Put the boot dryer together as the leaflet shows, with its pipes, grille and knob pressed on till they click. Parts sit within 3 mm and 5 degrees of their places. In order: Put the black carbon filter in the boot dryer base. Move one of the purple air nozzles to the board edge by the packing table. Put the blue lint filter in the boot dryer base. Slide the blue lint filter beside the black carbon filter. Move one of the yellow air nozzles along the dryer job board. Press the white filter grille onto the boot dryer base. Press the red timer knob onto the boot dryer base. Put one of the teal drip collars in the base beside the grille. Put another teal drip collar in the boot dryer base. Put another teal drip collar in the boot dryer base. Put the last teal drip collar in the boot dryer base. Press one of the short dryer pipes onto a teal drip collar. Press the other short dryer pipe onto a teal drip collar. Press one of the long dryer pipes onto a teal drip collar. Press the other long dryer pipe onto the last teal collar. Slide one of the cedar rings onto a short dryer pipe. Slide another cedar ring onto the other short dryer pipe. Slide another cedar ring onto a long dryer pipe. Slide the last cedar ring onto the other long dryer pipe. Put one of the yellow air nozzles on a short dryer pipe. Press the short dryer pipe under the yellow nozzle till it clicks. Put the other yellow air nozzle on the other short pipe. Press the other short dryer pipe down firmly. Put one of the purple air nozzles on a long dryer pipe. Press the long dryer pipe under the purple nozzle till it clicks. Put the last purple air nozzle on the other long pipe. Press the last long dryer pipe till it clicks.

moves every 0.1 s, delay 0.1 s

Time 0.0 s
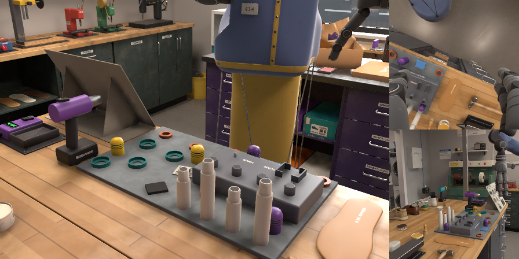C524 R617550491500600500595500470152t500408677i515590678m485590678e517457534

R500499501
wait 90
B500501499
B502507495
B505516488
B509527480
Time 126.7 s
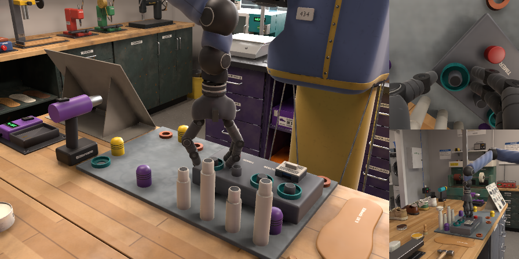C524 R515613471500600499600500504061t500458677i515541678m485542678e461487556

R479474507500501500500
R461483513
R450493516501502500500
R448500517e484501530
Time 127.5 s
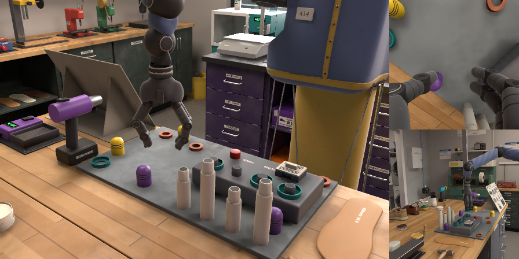C524 R479605482501600499600499500061t500458677i515541678m485541678e451481578

R448502517500502501500e490505524
R447503517500502501500
R447502517500502501500
R449503517
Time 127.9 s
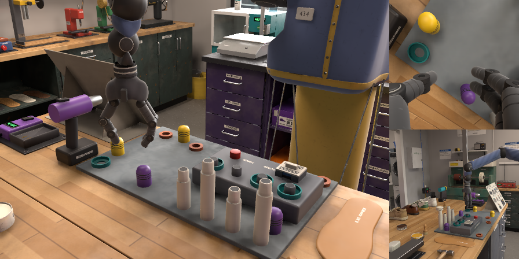C524 R456607489500600499600500497061t500458677i515541678m485541678e446482590

R452511516501502501500e494509514
R458520514e495513508
R474525509500501501500e496516502
R489525504e497517498
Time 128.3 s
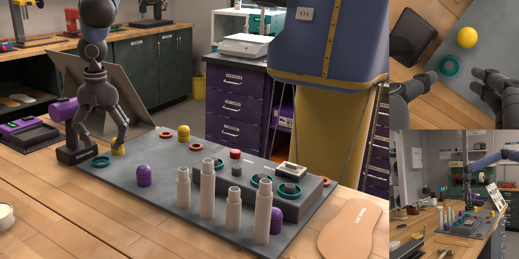C524 R437612495501600500600499495061t500458677i515541678m485541678e443486597

R498514501e499511496
R502504500
hold
hold
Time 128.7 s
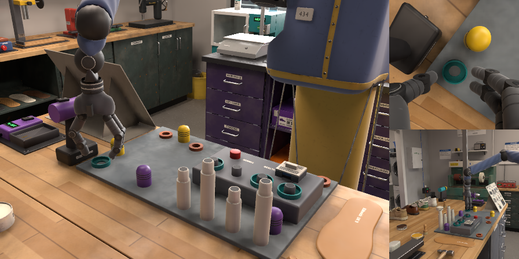C524 R434619496500600500600500495061t500458677i515541678m485541678e443490597

R501506500
R502514500
R502516500
R502512501
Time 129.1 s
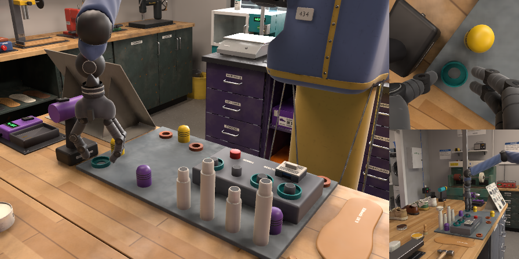C524 R434623496500600500600500495061t500458677i515541678m485541678e442492596

R502506501
R502500500499500500500
hold
hold
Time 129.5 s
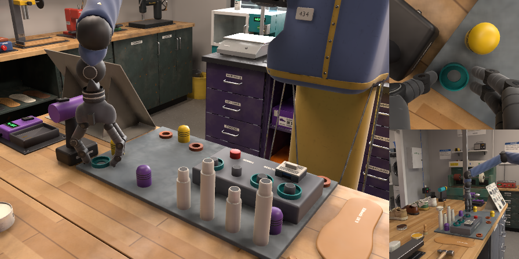C524 R434626496500600499600500495061t500458677i515541678m485541678e442494596

Rt500505500i500495500m500495500
hold
Rt500505500
Rt500505500i500496500m500495500
Rt500505500i500496500m500495500
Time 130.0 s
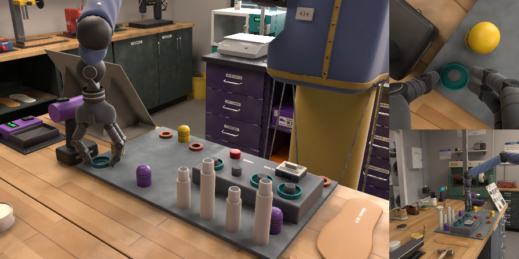C524 R434626496500600499600500495053t500461677i515537678m485537678e442494596

Rt500505500i500495500
Rt500503499i500499500m500499500
Rt500506498i500497499m500497499
Rt500509498i500495499m500494499
Rt500509498i500494499
Rt500509498i500493499m500493499
Rt500509498
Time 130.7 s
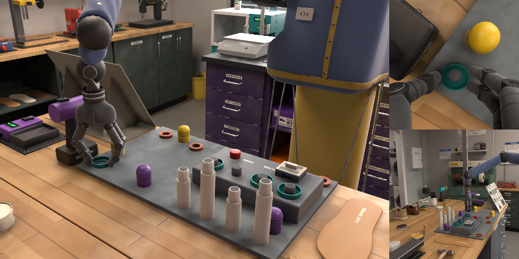C524 R434626496500600499600500495048t500464676i515535678m485534678e442494596

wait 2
R502487500
R505474499500499500500
R516464495500497500500e504481498
R528462490500496500500e506479492
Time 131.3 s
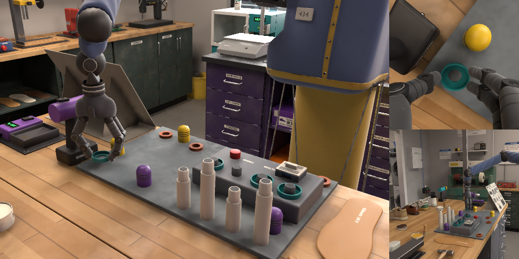C524 R436620496500600499600500496048t500464676i515535678m485534678e442492597

R540471484501494500500e507486485
R547484482501493500500e508492478
R549492481501492500500e509495475
R550492481500492500500e509496475
